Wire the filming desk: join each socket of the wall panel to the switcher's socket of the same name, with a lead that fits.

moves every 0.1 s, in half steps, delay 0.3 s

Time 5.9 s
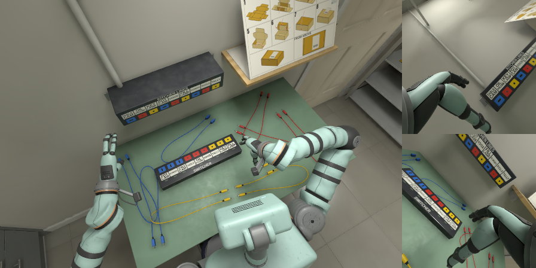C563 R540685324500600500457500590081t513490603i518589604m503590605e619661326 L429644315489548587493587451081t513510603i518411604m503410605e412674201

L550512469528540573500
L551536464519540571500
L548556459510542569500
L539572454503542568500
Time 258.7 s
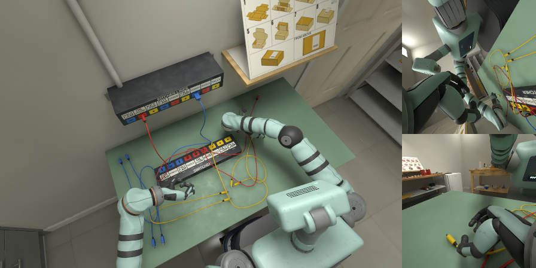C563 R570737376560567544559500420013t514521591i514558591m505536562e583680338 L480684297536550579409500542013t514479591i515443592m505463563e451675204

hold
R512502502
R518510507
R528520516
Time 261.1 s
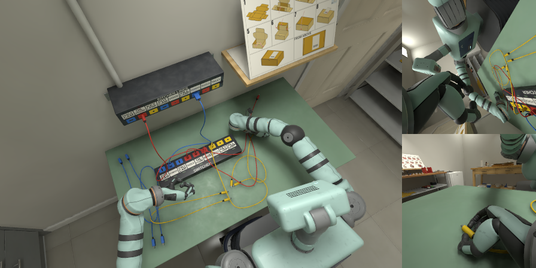C563 R581750384560567544560500420008t515523591i515551592m505536563e589689343 L480684297536550579409500542013t514479591i515443592m505463563e451675204

Ri501489494m500500497
Rt502515493
Rt503516491i498490494m500500497
Rt503517490i501488492
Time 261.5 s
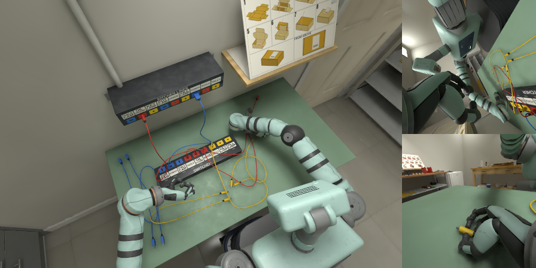C563 R581750384560567544560500420003t514526590i520546590m505537560e589689343 L480684297536550579409500542013t514479591i515443592m505463563e451675204

Rt502518489i502486490m500500498
Rm500500498
R504500498m500500498
Rm500500498
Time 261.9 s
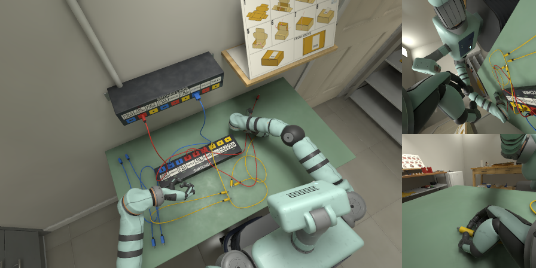C563 R581750384560567544560500420003t516528590i516548591m505538557e589689343 L480684297536550579409500542013t514479591i515443592m505463563e451675204

R504498498
R504492498m500500498
R504482498
R505462497t501513493i502488492m500500498
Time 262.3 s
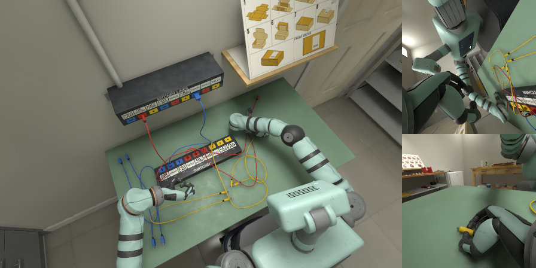C563 R581750384560567544560500420002t516528590i516548591m505538555e589689343 L480684297536550579409500542013t514479591i515443592m505463563e451675204

R508444496502498504500t500508496i501492495m500500498
R514426499504496508500t500506497i501494496
R523412501504494517500
R525404495508492531500e590420505
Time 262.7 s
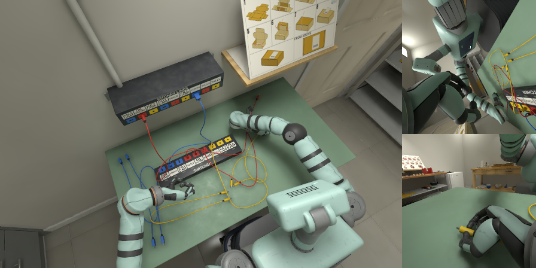C563 R581743384558567545560501420002t515528590i516548591m506538553e591682343 L480684297536550579409500542013t514479591i515443592m505463563e451675204

R522406487514492543500t501507496i502493495
R508418478515498554500t501509495i502491494m500500501
R490434468514506561500t501511494i501489493
R474452463510514563500t501513493i500487492
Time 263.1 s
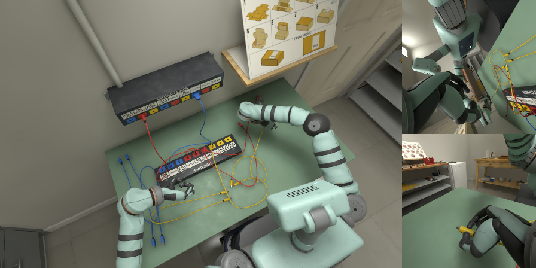C563 R584723383539575553563520425002t515528590i516548591m506538552e611664343 L480684297536550579409500542013t514479591i515443592m505463563e451675204

R462466461505520562500t502515492i499486490
R455478460502524559500t503517490i499484488
R448488459499526557500
R444496461496526554500t503519489i503482488
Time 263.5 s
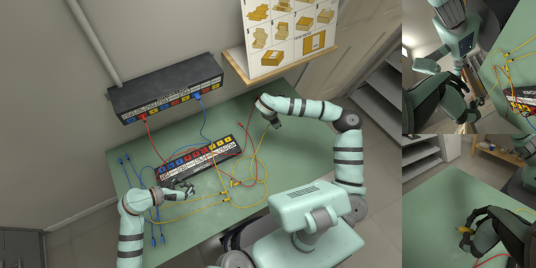C563 R578712375507581558538552424002t515528590i518548591m505538553e632663344 L480684297536550579409500542013t514479591i515443592m505463563e451675204

R440502463495526553500 L503498500
R437508466492528550500 L513504506
R433512467489528551500 L527514515
R429516469487528549500 L546526526
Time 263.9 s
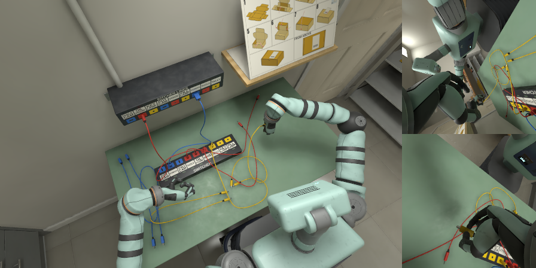C563 R565710367484579559499559420002t515528590i516548592m505538553e639673346 L480684297536550579409500542013t514479591i515443592m505463563e451675204

R428520471486528548500 L563538537
R424524473484526550500 L575548545
R423526474484524550500 L584554549e486506564
R420528477483524548500 L588556551500498500500
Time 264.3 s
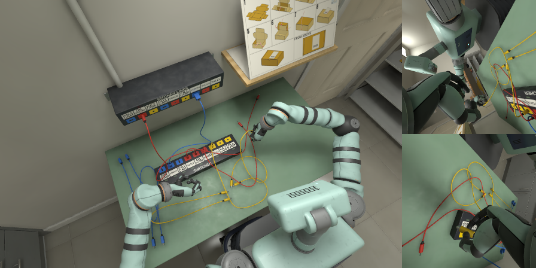C563 R549713360469576558462545420002t515528590i515548592m505538553e640684349 L490690304536550579409500542013t514479591i515443592m505463563e449675209

R419530482483522546500 L587552549
R421534494483516538500 L578548544
R429538510488512529500 L567542538
R441538521493508518500 L548530527
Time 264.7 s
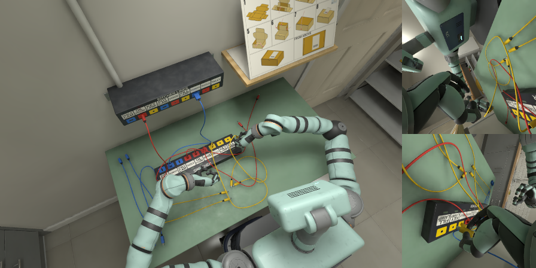C563 R531719355454569556436517426002t515528590i515548592m505538553e635699352 L508703315536550579409500541013t514479591i515443592m505463563e446677224

R455534525497504510500 L530516514
R472528518 L517504504
R485518508
R495508503t503517490i504484488
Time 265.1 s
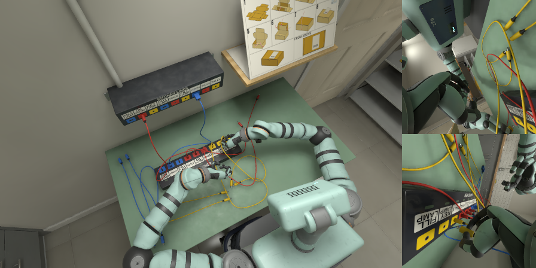C563 R517726360447565555429503429002t515528590i515548592m505538553e627710351 L518710322536550579409500541013t514479591i515443592m505463563e446680236

Rt503513494i503488492m500500499
Rt502509496i502491494
hold
L501498498
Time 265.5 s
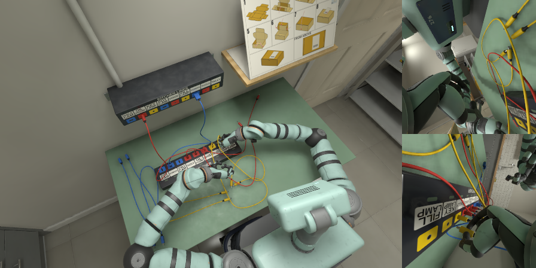C563 R515728361447564555429502429002t515528590i515548592m505538553e625712351 L519710322536550579409500541013t514479591i515443592m505463563e446680236

R503498497
R501498498
hold
R500496497
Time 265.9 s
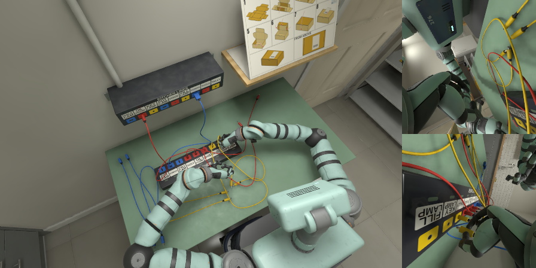C563 R515729361447564555429502429002t515528591i516547592m506538552e625712351 L519710322536550579409500541013t514479591i515443592m505463563e446680236

hold
hold
R501498498
R504502498502500501500
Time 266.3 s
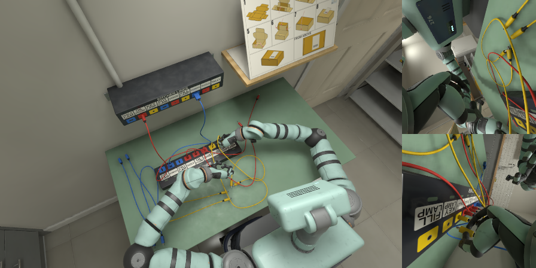C563 R515729361447564555429502429002t515528591i516547592m506538552e625712351 L519710322536550579409500541013t514479591i515443592m505463563e446680236

R504508498503500505500
R504514498508500509500
R504516495509498511500
R504516495
R503512497503500503500
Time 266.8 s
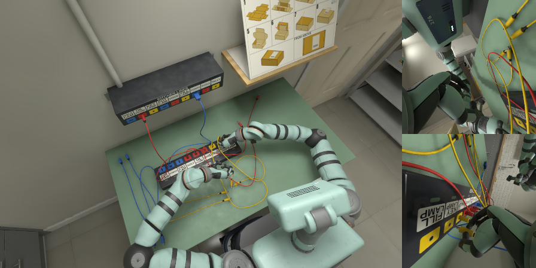C563 R515730361445562556429502429002t515528591i516547592m506538552e626715351 L519710322536550579409500541013t514479591i515443592m505463563e446680236

R503508497
R503506497i502490494m500500501
Rt503512494i502488492
R500502500t503514493i503487491
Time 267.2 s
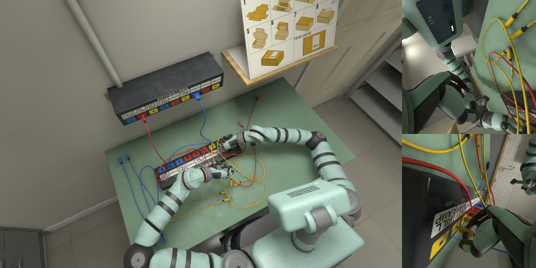C563 R515734361442557559430502429002t515528591i516547592m506538552e628718350 L519710322536550579409500541013t514479591i515443592m505463563e446680236

Rt503516492i503486490
Rt504518490i504484488
R501502498t504522486i505481484
R501506498t505525484i506478481
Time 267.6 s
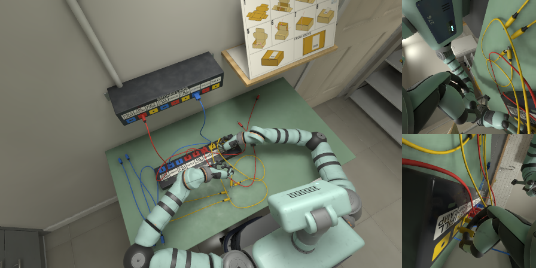C563 R515734361442557559430502429002t514528590i515547592m506538553e628718350 L519710322536550579409500541013t514479591i515443592m505463563e446680236

R503510500t505525483e500502500
R502514501t505526482i506477480e500504500
R500518500e498508499
R500520500
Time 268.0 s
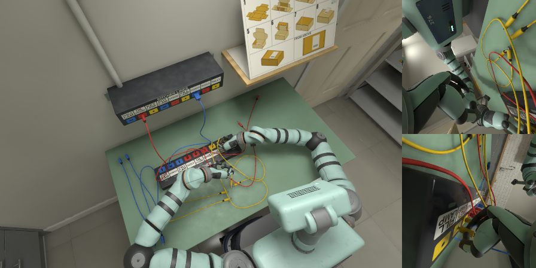C563 R516735361442557559430502429002t514528591i515547592m506538553e628718350 L519710322536550579409500541013t514479591i515443592m505463563e446680237

R502520501
R500514500
R500512500
R501506498
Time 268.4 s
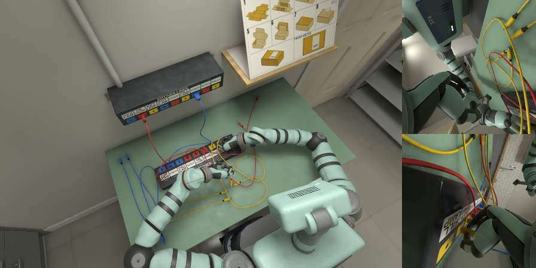C563 R516736361442556559430502429001t513529590i515548592m506538553e628719350 L519710322536550579409500541013t514479591i515443592m505463563e446680237

R501500498
R501498498
hold
hold
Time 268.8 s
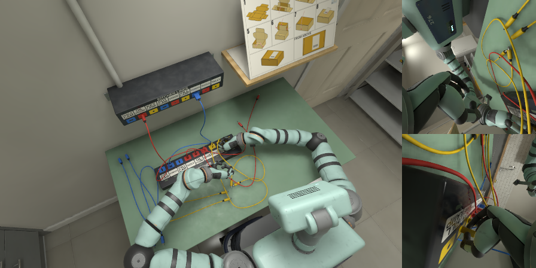C563 R516736361442557558430502429001t513529590i515548592m506538553e628719350 L519711322536550579409500541013t514479591i515443592m505463563e446680237

R503496497
hold
hold
hold
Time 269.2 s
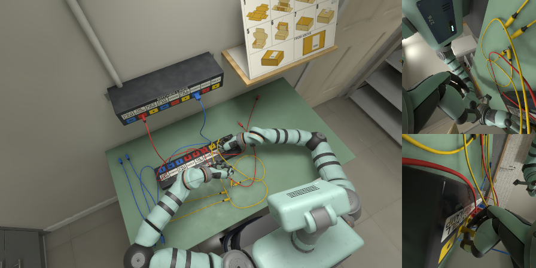C563 R516736361442557558430502429001t513529590i515548592m506538553e628718350 L519710322536550579409500541013t514479591i515443592m505463563e446680236

Rt503517490i504484489
Rt501503499i501497499
Rt500499500i500501500
R501498498t500498500i500502500
Rt500497500i500502500
Rt500497500i499503500
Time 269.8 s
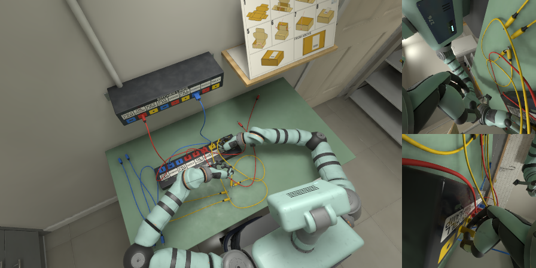C563 R516736361442557558430502429002t513529591i515548593m506538553e628718350 L519710322536550579409500541013t514479591i515443592m505463563e446680236

Rt500493500i499508499m500499503
Ri499508499m500500505
Rt501497500m500500505
Ri500502500m500500505
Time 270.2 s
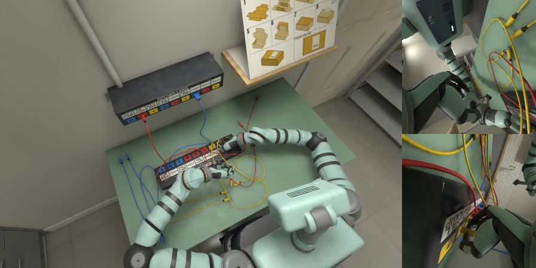C563 R516736361442557558430502429006t513525591i515551593m506538553e628718350 L519710322536550579409500541013t514479591i515443592m505463563e446680236

Rm500499504
Rm500499504
R504496495
R509496492
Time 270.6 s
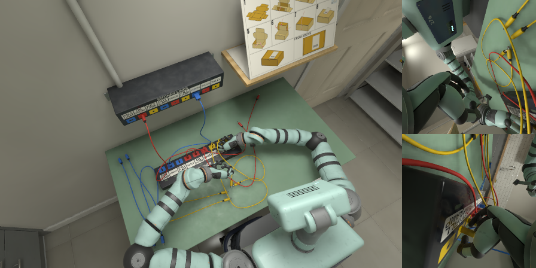C563 R516736361442557558430502429014t514521591i514558592m506537559e628718350 L519710322536550579409500541013t514479591i515443592m505463563e446680236

R516494484
R527490473
R541482461
R550470453500498500500
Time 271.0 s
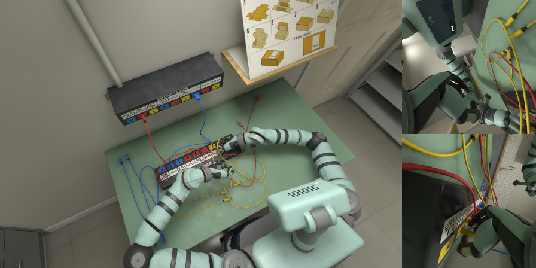C563 R517736360443557558430502429013t514521591i514558592m505536562e630719350 L519710322536550579409500541013t514479591i515443592m505463563e446680236

R557454454500496500500
R563436459500492500500e557458498
R568422466499488502500e560446493
R572410477500486503500
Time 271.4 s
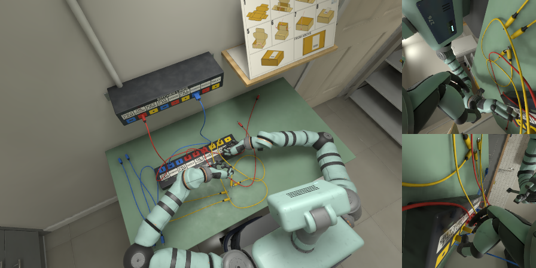C563 R526731352442557558430502428013t514521591i514558592m505536562e639716349 L519710322536550579409500541013t514479591i515443592m505463563e446680236

R574404486500486503500
R576406491500484503500
R579408496500484503500
R584410503500482503500
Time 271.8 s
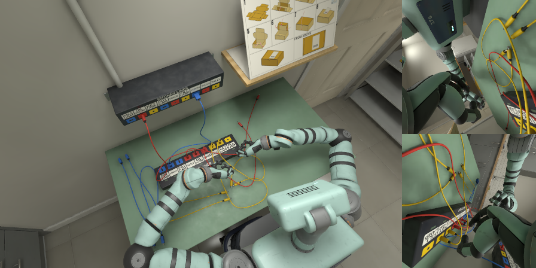C563 R541714345436556553436501423013t514521591i514558592m505536562e655704346 L519710322536550579409500541013t514479591i515443592m505463563e446680236

R589414506500482503500
R595422512500480503500
R598432517500478503500
R598446520502478504500e538500467
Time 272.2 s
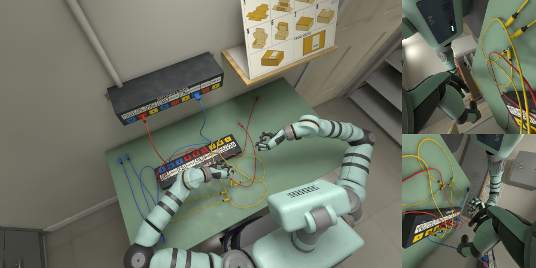C563 R559694345429555545446501416013t514521591i514558592m505536562e669696338 L519710322536550579409500541013t514479591i515443592m505463563e446680236

R595466517502476504500
R586488515502476504500
R571504512500480503500
R548510509500486503500
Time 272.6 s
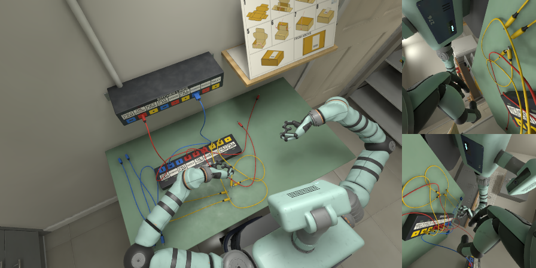C563 R580682349422552534461500408013t514521591i514558592m505536562e679695330 L519710322536550579409500541013t514479591i515443592m505463563e446680236

R527510505500490503500
hold
R503498497
hold
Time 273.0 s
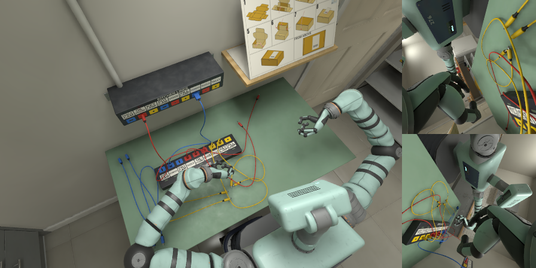C563 R593683351416550523473500404013t514521591i514558592m505536562e682697326 L519710322536550579409500541013t514479591i515443592m505463563e446680237

hold
B500503500
B499514500
B498529500
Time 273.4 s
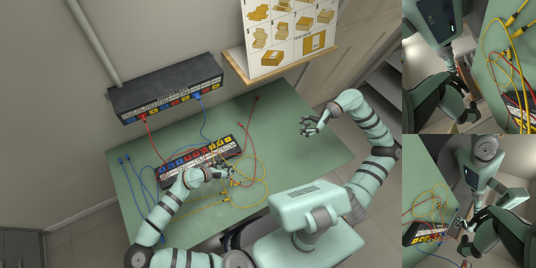C563 R594683351416550522475500403013t514521591i514558592m505536562e682697326 L519710322536550579409500541013t514479591i515443592m505463563e446680237

B498540500
B497543500
B497537500
B499524500
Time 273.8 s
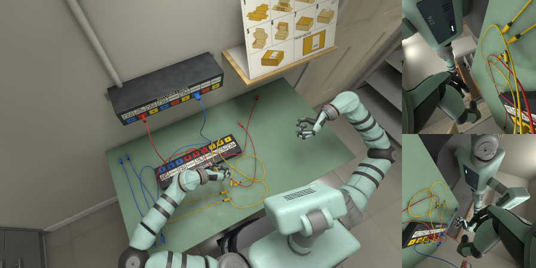C563 R585684346416550522475500403013t514521591i514558592m505536562e672697321 L510710317535550579409500541013t514479591i515443592m505463563e436680231

hold
hold
hold
hold
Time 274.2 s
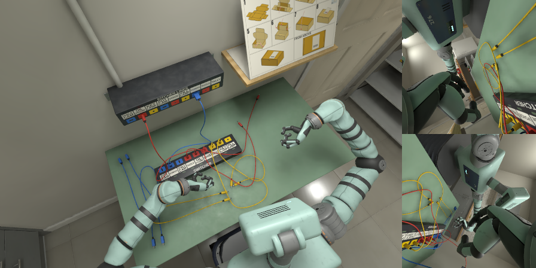C563 R573683340416550522475500403013t514521591i514558592m505536562e663698315 L498711311536550579409500541013t514479591i515443592m505463563e427680226

R492494491
hold
hold
hold
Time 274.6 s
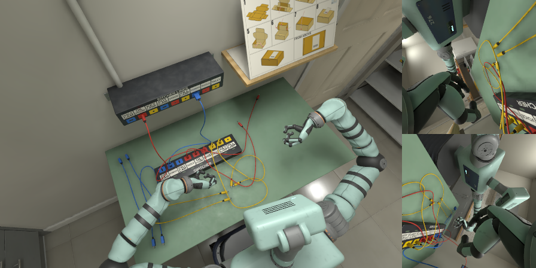C563 R575683341416550522475500403013t514521591i514558592m505536562e663697316 L500710312536550579409500541013t514479591i515443592m505463563e427680226

hold
hold
Li499499501
Lt500504505i499494506m500500506
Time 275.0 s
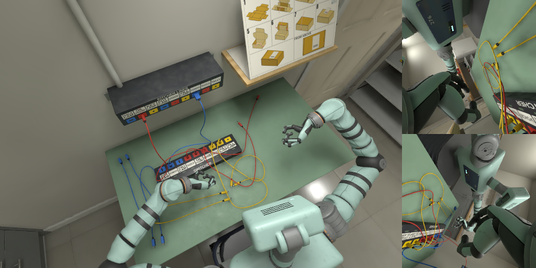C563 R575684341416550522475500403013t514521591i514558592m505536562e663697316 L500710312536550579409500541013t514479591i515443592m505463563e427680226

Lt500514513i500483513m499495523
Lt500525513i502474511m498474538
Lt500526508i503477506m498455535
Lt499520501i504487501m499456520
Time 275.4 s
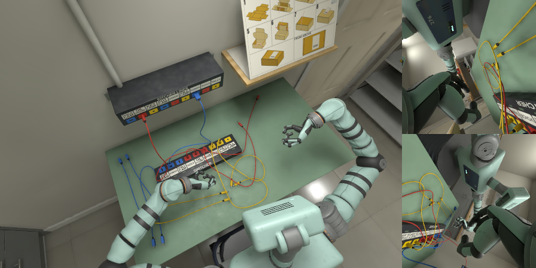C563 R575684341416550522475500403013t514521591i514558592m505536562e663697316 L500710312536550579409500541020t514483596i513436599m505464570e427680226

Li503493499m500468506
Lm501484500
Lt499502500
Lm500497500
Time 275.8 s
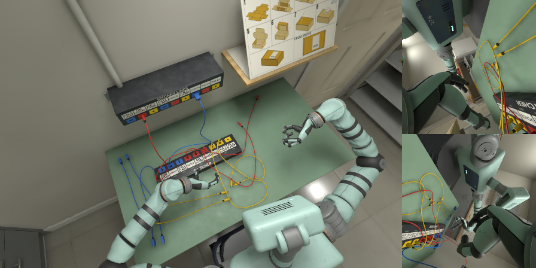C563 R575683341416550522475500403013t514521591i514558592m505536562e663697316 L500710312536550579409500541081t514509604i517413605m503418605e427680226

hold
Lt500497501i500505501m500503500
L493498499505502507500t500492501i500512501m500509500
L483498501508504515500t500487501i500516501m500512500
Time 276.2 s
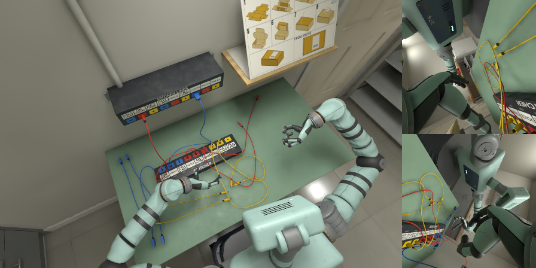C563 R575684341416550522475500403013t514521591i514558592m505536562e663697316 L500710312536550579409500541081t513511603i518411604m503410605e427680226

L465498504512506529500t500488500i500514500m500512500
L447498507519510542500t500488500i500513500m500512500
L430498512522516552500t500488500i500513500m500512500
L416498516519518561500t500487500i500513500m500512500
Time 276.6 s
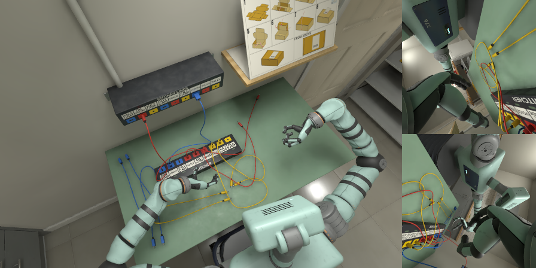C563 R575684341416550522475500403013t514521591i514558592m505536562e663697316 L496711313532550581411486544063t513499604i518426605m503421605e427678225

L406496518515520563500t500488500i500505500m500512500
L401494519513522563500t500489500i500505500m500511500
L398494519508524565500t501493499i500506499m500503499
L397496520503524565500t500501500i500501500m500501500
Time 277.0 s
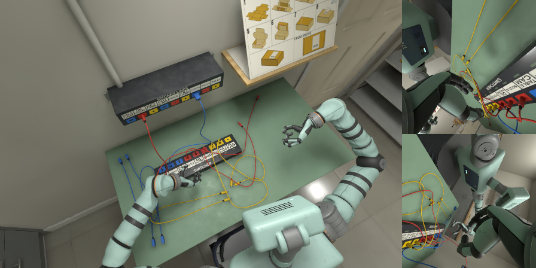C563 R575683341416550522475500403013t514521591i514558592m505536562e663697316 L477711316522549584433445550035t513486604i518440605m503436605e428674224

L397498520500526565500t500498500i500501500m500502500e512478529
L400498520496528564500t501487497i499507498m500506499e516474531
L402500520494528563500t500499500i500500501m500501500
L404504521491526563500t500494499i500503500m500502500
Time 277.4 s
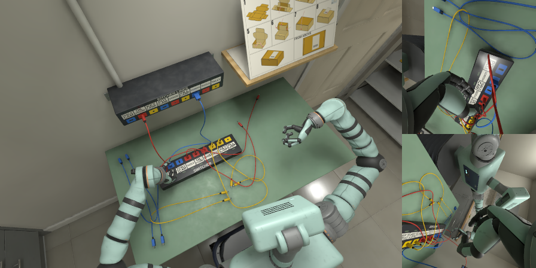C563 R575683341416550522475500403013t514521591i514558592m505536562e663697316 L454711321514555582478421557027t513481604i518443605m503440605e430671228

L408506522489526563500t499505501i500496501m500499500
L414508522486526564500
L421514520483526564500m500499500
L426516519481526563500
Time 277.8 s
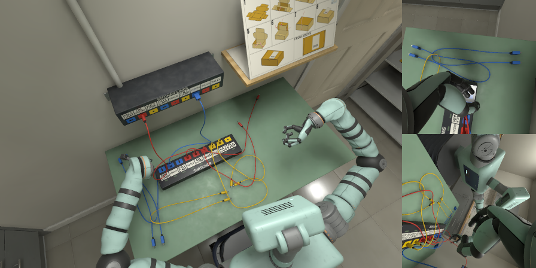C563 R575684341416550522475500403013t514521591i514558592m505536562e663697316 L432712326503565576528427562018t513475604i518446605m503443605e433667234

L431522520479524563500
L439526519477522562500
L449536520479520556500
L458544519481516547500
